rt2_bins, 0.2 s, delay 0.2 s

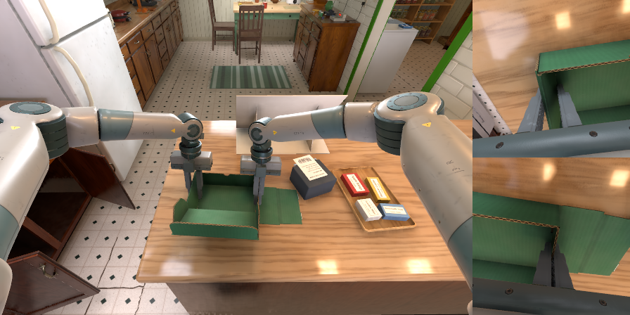R 575 -41 24, -31 0 -95, 0 -100 0, 2. L 584 182 28, -26 0 -97, 0 -100 0, 23. Base. Camera 135 6 662, 71 5 -70, 7 -100 0

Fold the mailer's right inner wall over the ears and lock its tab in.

0 128 128 128 128 128 128 255 128 128 128 127 128 128 234 128 128 128
